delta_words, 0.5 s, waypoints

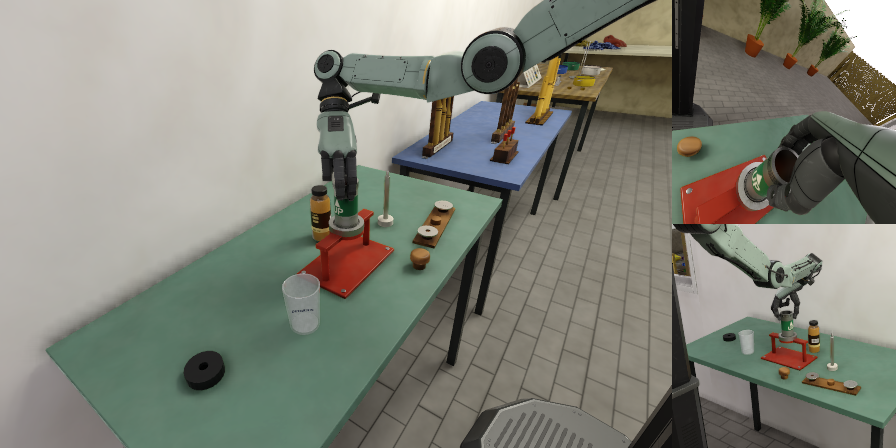R 9 363 765, 0 100 0, -1 0 -100, 48, tips 19 23 148, 31 90 150, 8 89 149, -14 49 76. Camera 1401, -2 52 86, 100 3 0

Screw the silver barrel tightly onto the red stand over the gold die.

R right 0 cw 41 close 15t501514498i499491499m499494499r500501494
